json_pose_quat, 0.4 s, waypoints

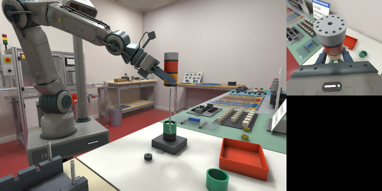R 506 319 251, 43 69 -58, 85 -52 1, 49. Camera 903 -82 286, -80 57 -16, 58 81 -1
{"arm": {"position": [0.506, 0.319, 0.251], "rotation": [0.219, -0.774, -0.438, -0.401], "gripper": 0.049}}

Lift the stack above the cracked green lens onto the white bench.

{"arm": {"position": [0.490, 0.336, 0.251], "rotation": [0.221, -0.773, -0.440, -0.400], "gripper": 0.039}}
